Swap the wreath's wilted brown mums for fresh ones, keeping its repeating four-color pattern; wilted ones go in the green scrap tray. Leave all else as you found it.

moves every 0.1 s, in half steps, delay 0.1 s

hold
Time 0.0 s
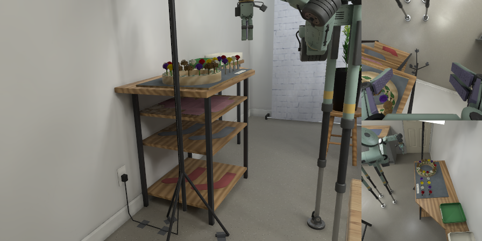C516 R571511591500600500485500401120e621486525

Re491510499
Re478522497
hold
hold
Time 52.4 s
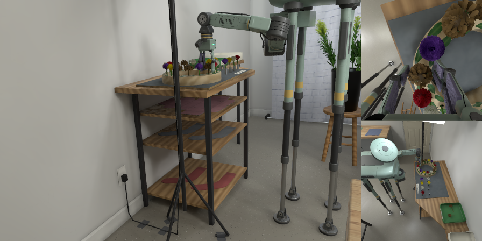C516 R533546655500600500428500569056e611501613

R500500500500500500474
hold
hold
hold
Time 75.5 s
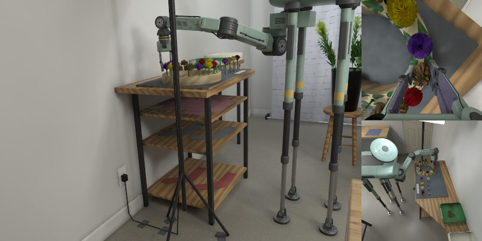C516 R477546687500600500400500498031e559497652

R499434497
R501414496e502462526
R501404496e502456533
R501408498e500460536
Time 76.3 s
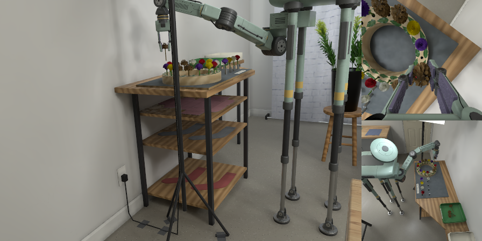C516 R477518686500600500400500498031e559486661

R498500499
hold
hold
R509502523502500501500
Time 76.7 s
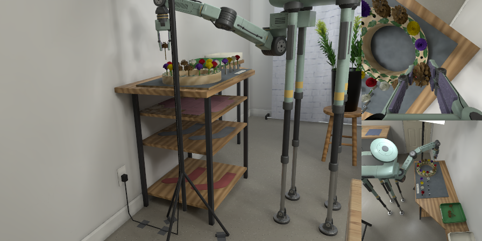C516 R476518686500600500400500498031e559485662

R518502548504498501500
R530502581507496500500
R536502601510494499500e507492497
R541502614512494501500e506490499
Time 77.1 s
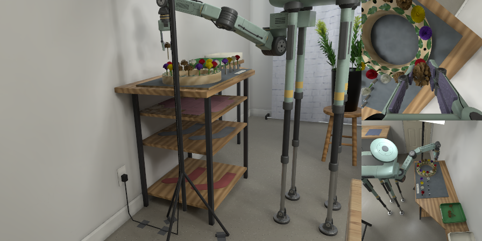C516 R481518697500600504400500496031e560485661

R541502612512492501500e503492502
R541502614514492500500e492510504
R540504613514494500500e483520510
R540504616513494502500e484516516
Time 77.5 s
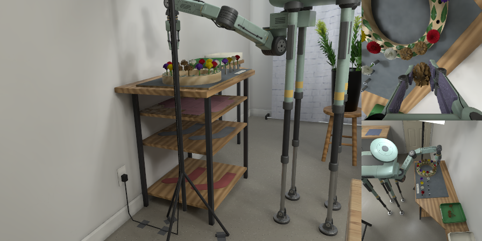C516 R490518720499599512400500491031e560484661

R541502614512494501500
R541502614512494501500e476522529
R541502614512494501500
R540504616513492502500
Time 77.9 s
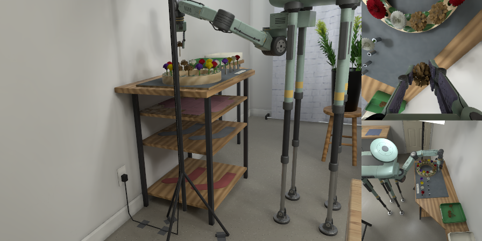C516 R498519744497598519401500486031e556487666

R541502612512492503500
R541502614512494503500e476520547
R541502614512494501500e478520550
R541504614512494501500e484506557
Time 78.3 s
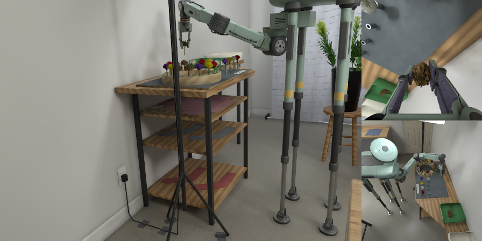C516 R507520767494596527402499482031e552491674

R541502614512494503500e484512559
R541500614512494503500e481522564
R541502614512492503500
R539502610512492503500
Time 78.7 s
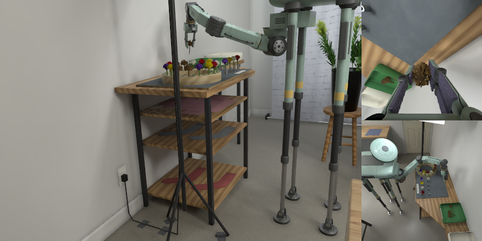C516 R515520790492594534403500477031e548494687

R541502612512494503500e499498569
R541502614512494503500e503496574
R540502613512494503500e508494575
R541502612512494503500e509496576
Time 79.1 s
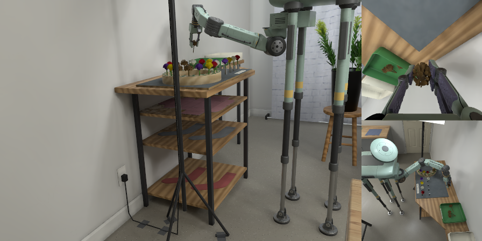C516 R524521813488591541404500472031e547494702

R541502614511494505500e515496582
R539502610511492505500e518500582
R540502613511492505500e524502586
R540502613514494504500e527502585
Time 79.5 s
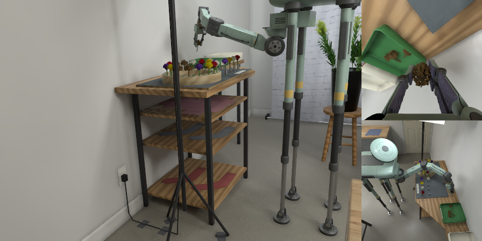C516 R532521836484587547405500468031e550493719

R538504612513494506500e533502587
R539506610511494505500e539506586
R539512610511492505500e544512589
R535528605511492505500e543522579
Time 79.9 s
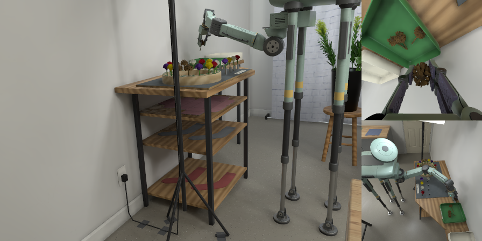C516 R541522859480583552407500464031e557494738

R532546596511494505500e539528572
R525566577e530536556
R520582559505498503500e520540542
R510594538e507544526
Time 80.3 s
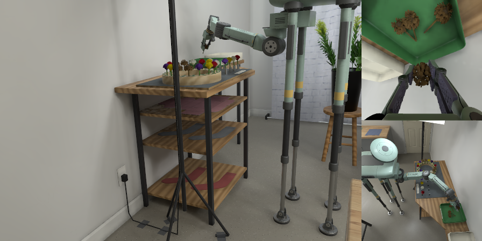C516 R548532877476579556408500461031e566499753

R504596522e497544515
R499580509
R501560503
R498532499
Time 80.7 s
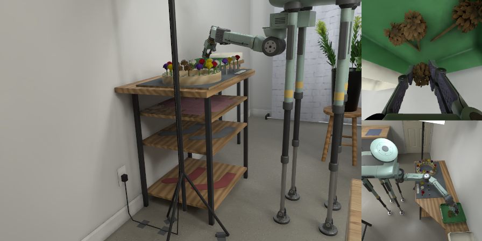C516 R549550882475579557408500460031e567508757

R499514497
hold
hold
hold
hold
